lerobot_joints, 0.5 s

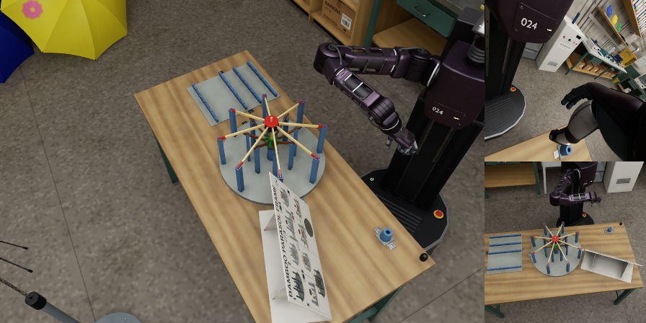R joints 107 54 -100 128 125 -59 -44, 326 -73 261, -1 -2 -100, -33 95 -1, 48, tips 12 9 105, 20 69 106, 5 70 105, -9 34 55, -18 33 50. Torso joints 661. Base. Camera 1234 43 1310, -44 -39 -81, -61 79 -6
{"j1.pos": 106.7, "j2.pos": 54.4, "j3.pos": -100.0, "j4.pos": 128.1, "j5.pos": 124.7, "j6.pos": -59.4, "j7.pos": -43.6, "grip.pos": 60, "thumb_x.pos": 12.3, "thumb_y.pos": 9.2, "thumb_z.pos": 104.9, "index_x.pos": 19.7, "index_y.pos": 69.4, "index_z.pos": 105.9, "middle_x.pos": 5.4, "middle_y.pos": 70.0, "middle_z.pos": 105.4, "ring_x.pos": -8.6, "ring_y.pos": 34.0, "ring_z.pos": 55.0, "little_x.pos": -18.3, "little_y.pos": 32.9, "little_z.pos": 50.0, "t1.pos": 660.8, "forward.pos": 0.0, "left.pos": 0.0, "turn_left.pos": 0.0}

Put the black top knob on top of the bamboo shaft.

{"j1.pos": 100.1, "j2.pos": 35.8, "j3.pos": -108.5, "j4.pos": 116.3, "j5.pos": 104.5, "j6.pos": -39.8, "j7.pos": -19.9, "grip.pos": 54, "thumb_x.pos": 12.4, "thumb_y.pos": 11.1, "thumb_z.pos": 103.8, "index_x.pos": 19.7, "index_y.pos": 66.9, "index_z.pos": 105.8, "middle_x.pos": 5.4, "middle_y.pos": 67.4, "middle_z.pos": 105.4, "ring_x.pos": -8.7, "ring_y.pos": 34.1, "ring_z.pos": 55.2, "little_x.pos": -17.9, "little_y.pos": 33.1, "little_z.pos": 49.5, "t1.pos": 661.2, "forward.pos": 0.0, "left.pos": -0.2, "turn_left.pos": 0.0}
